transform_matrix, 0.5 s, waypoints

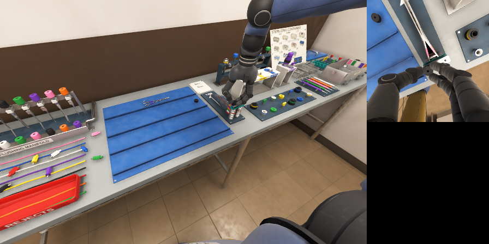R 629 -404 121, 0 0 -100, -32 -95 0, 12, tips 0 -21 175, 15 14 178, -15 13 177. Base. Head -14 44. Camera 135 -27 537, 69 -17 -70, -24 -97 0
matrix: 0.946 -0.323 0.000 0.629 -0.323 -0.946 -0.001 -0.404 0.000 0.001 -1.000 0.121; gripper: 0.012; thumb: 0.000 -0.021 0.175; index: 0.015 0.014 0.178; middle: -0.015 0.013 0.177
base: 0.000 0.000 0.000
head: -0.246 0.770

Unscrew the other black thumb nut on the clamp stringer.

matrix: 0.829 0.559 0.007 0.629 0.559 -0.829 -0.003 -0.404 0.004 0.007 -1.000 0.121; gripper: 0.000; thumb: 0.000 -0.007 0.170; index: 0.015 0.000 0.172; middle: -0.015 0.004 0.174
head: -0.244 0.771
